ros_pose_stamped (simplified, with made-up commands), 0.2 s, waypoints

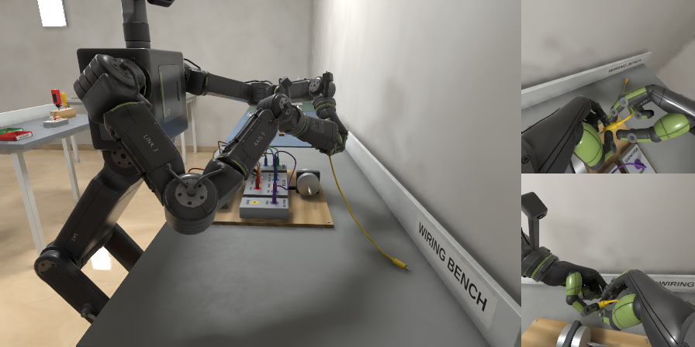R 518 -14 189, 14 71 -69, 99 -11 9, 15, tips 15 32 125, 24 63 126, 6 61 126, -10 40 66, -22 39 60. L 518 1 167, -50 -55 -66, -87 33 38, 0, tips 18 -36 106, 19 -56 107, 6 -45 63, -10 -42 56, -22 -42 51. Base. Camera 405 -878 407, -6 94 -33, 100 7 0
right_pose: {position: {x: 0.5180, y: -0.0142, z: 0.1895}, orientation: {x: -0.673, y: -0.625, z: -0.320, w: 0.232}}
right_gripper: {position: 0.0150}
right_thumb: {thumb_x: 0.0151, thumb_y: 0.0322, thumb_z: 0.1247}
right_index: {index_x: 0.0237, index_y: 0.0631, index_z: 0.1260}
right_middle: {middle_x: 0.0063, middle_y: 0.0613, middle_z: 0.1259}
right_ring: {ring_x: -0.0096, ring_y: 0.0399, ring_z: 0.0661}
right_little: {little_x: -0.0216, little_y: 0.0391, little_z: 0.0601}
left_pose: {position: {x: 0.5182, y: 0.0010, z: 0.1669}, orientation: {x: 0.578, y: -0.706, z: 0.062, w: 0.405}}
left_gripper: {position: 0.0000}
left_thumb: {thumb_x: 0.0175, thumb_y: -0.0356, thumb_z: 0.1056}
left_index: {index_x: 0.0192, index_y: -0.0565, index_z: 0.1074}
left_middle: {middle_x: 0.0063, middle_y: -0.0447, middle_z: 0.0627}
left_ring: {ring_x: -0.0101, ring_y: -0.0423, ring_z: 0.0561}
left_little: {little_x: -0.0218, little_y: -0.0415, little_z: 0.0513}
base: {forward: 0.0000, left: 0.0000, turn_left: 0.000}

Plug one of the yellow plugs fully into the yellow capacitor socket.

right_gripper: {position: 0.0052}
right_thumb: {thumb_x: 0.0151, thumb_y: 0.0382, thumb_z: 0.1238}
right_index: {index_x: 0.0236, index_y: 0.0561, index_z: 0.1250}
right_middle: {middle_x: 0.0063, middle_y: 0.0553, middle_z: 0.1248}
right_ring: {ring_x: -0.0097, ring_y: 0.0399, ring_z: 0.0662}
right_little: {little_x: -0.0213, little_y: 0.0391, little_z: 0.0597}
left_pose: {position: {x: 0.5182, y: 0.0009, z: 0.1670}, orientation: {x: 0.577, y: -0.706, z: 0.062, w: 0.405}}
left_gripper: {position: 0.0005}
left_thumb: {thumb_x: 0.0187, thumb_y: -0.0441, thumb_z: 0.1014}
left_index: {index_x: 0.0199, index_y: -0.0481, index_z: 0.1028}
left_middle: {middle_x: 0.0063, middle_y: -0.0446, middle_z: 0.0632}
left_ring: {ring_x: -0.0102, ring_y: -0.0425, ring_z: 0.0557}
left_little: {little_x: -0.0212, little_y: -0.0408, little_z: 0.0514}
base: {forward: -0.0002, left: 0.0001, turn_left: 0.000}
